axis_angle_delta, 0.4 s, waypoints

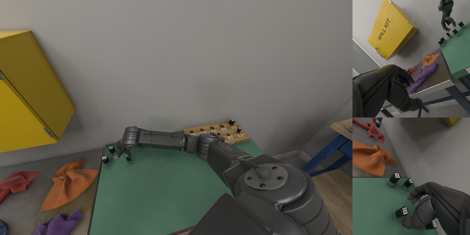R 575 -117 903, 0 0 -100, 99 17 0, 39, tips 13 14 104, 20 65 105, 5 65 105, -8 34 55, -18 33 50. L 264 260 900, 50 0 -87, -87 0 -50, 39, tips 13 -14 105, 18 -66 105, 3 -65 105, -11 -65 102, -23 -67 92. Base. Head -40 40. Camera 117 -54 1462, 59 -49 -64, -64 -77 0

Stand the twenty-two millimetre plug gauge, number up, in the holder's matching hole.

right position: 0.0 -0.1 -0.4; rotation: -0.21 0.04 -0.98 0.9; gripper: 3.7; thumb: 0.0 0.0 0.0; index: 0.0 0.0 0.0; middle: 0.0 0.0 0.0; ring: 0.0 0.0 0.0; little: 0.0 0.0 -0.1
left position: 0.0 -0.1 0.0; rotation: -0.33 -0.95 0.00 0.2; gripper: 3.9; thumb: 0.0 0.0 0.0; index: 0.0 0.0 0.0; middle: 0.0 0.0 0.0; ring: 0.0 0.0 0.0; little: 0.0 0.0 0.0
base: 0.1 0.0 0.0
